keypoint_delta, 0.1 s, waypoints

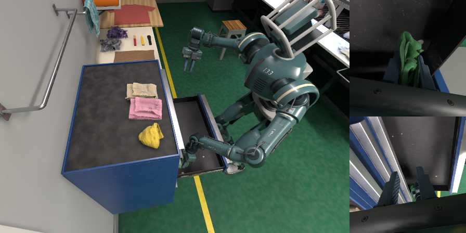R 108 678 908, -19 94 -29, 95 25 17, 30. L 91 1016 433, -29 91 -30, 19 -25 -95, 23. Base. Camera 1639, 3 79 62, 100 -4 0

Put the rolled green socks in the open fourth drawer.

R500500500 L500506500499502504501500495 B501500500
